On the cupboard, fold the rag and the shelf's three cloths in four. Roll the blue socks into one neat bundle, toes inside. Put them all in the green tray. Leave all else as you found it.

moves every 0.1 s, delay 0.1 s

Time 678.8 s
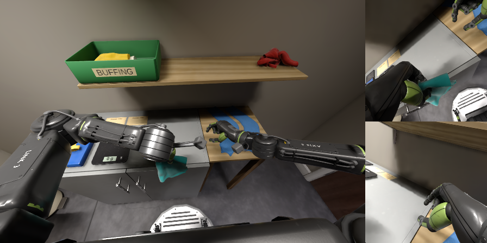C548 R532617336450583524474460588016t515525624i515569625m506543575r490540566l479539560e626561270 L487611300502597476509476403000t516460622i516444623m507455563r490457556l478458551e414566304

hold
hold
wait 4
L500500496e501497501
L501501492499501500500e503494502
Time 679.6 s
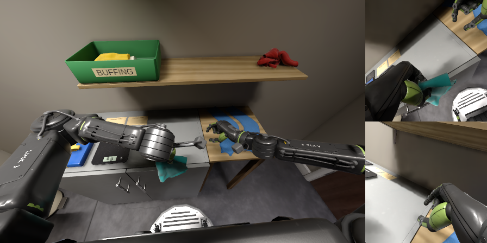C548 R532617336450583524474460588016t515525624i515569625m506543575r490540566l479539560e626561270 L487611300502597476509476403000t516460622i516444623m507455563r490457556l478458551e414566304

L502503489e503490504
L503505487499500499500e505489504
L503506487499500499500e506492503
L501507490e505495502
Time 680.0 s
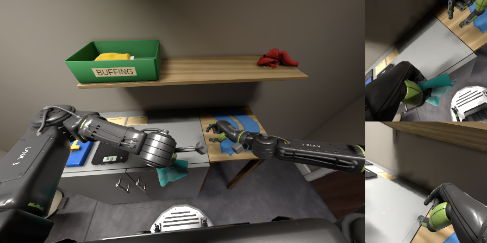C548 R532617336450583524474460588016t515525624i515569625m506543575r490540566l479539560e626561270 L488613297502597475508475403000t516460622i516444623m507455563r490457556l478458551e416562305

L500510495e501501501
L499513498e500507499
R499498499 L499516499
L499518500
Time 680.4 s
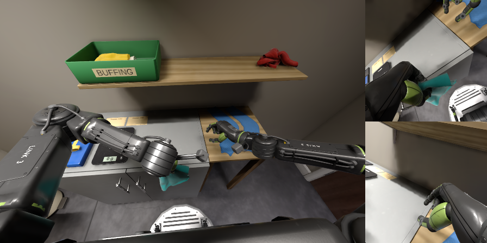C548 R532617336450583524474460588016t515525624i515569625m506543575r490540566l479539560e626561270 L489618293502597474508474404000t516460622i516444623m507455563r490457556l478458551e417563306

L499519500
L499518499
L499514499
L499508500
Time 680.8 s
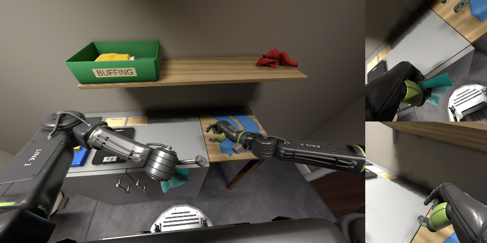C548 R532617336450583524474460588016t515525624i515569625m506543575r490540566l479539560e626561270 L489627293502596474508474404000t516460622i516444623m507455563r490457556l478458551e417569304

L498504501
L498500504
L497499508
L496498511
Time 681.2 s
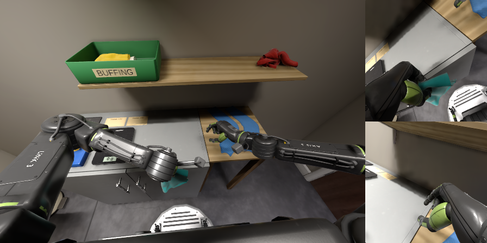C548 R532617336450583524474460588016t515525624i515569625m506543575r490540566l479539560e626561270 L488629295502597474508474404000t516460622i516444623m507455563r490457556l478458551e416570304

L496499514
L496499517
L495499518e492492499
L494499518
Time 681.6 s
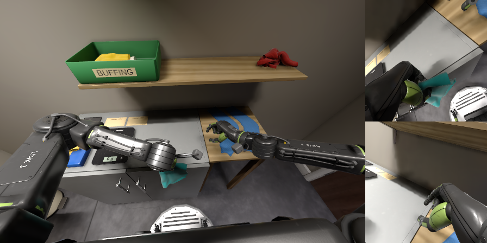C548 R532617336450583524474460588016t515525624i515569625m506543575r490540566l479539560e626561270 L487629301502597474508474404000t516460622i516444623m507455563r490457556l478458551e413568303

L494498518
L495498517e493503496
L495499516
L494501515
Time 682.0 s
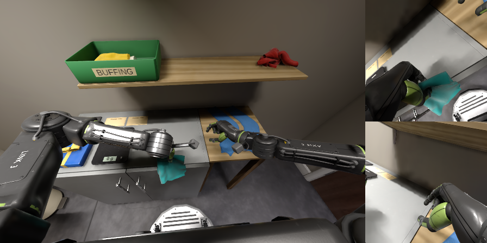C548 R532616336450583524474460588016t515525624i515569625m506543575r490540566l479539560e626561270 L485629308502597474508474404000t516460622i516444623m507455563r490457556l478458551e410566302

L493501515
L493501515
L493502516
L493502516
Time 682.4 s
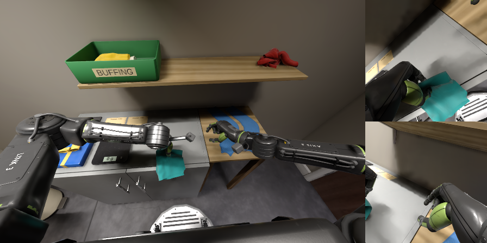C548 R532617336450583524474460588016t515525624i515569625m506543575r490540566l479539560e626561270 L483630317502597474508474404000t516460622i516444623m507455563r490457556l478458551e407566301

L494502516
L494503515
L494503516
L493503517
